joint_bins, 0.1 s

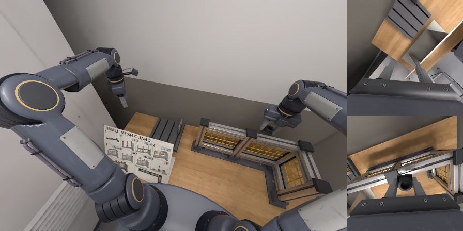R joints 4 25 1 81 -21 74 16, 504 -295 355, 0 0 -100, -22 -98 0, 39. L joints 32 14 19 81 -24 82 -67, 434 415 400, 0 0 -100, -83 -56 0, 60. Torso joints 576. Base. Camera 47 24 837, 63 20 -75, 31 -95 0

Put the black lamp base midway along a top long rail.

137 130 128 122 128 128 105 0 128 128 128 128 128 128 128 139 128 128 128 128
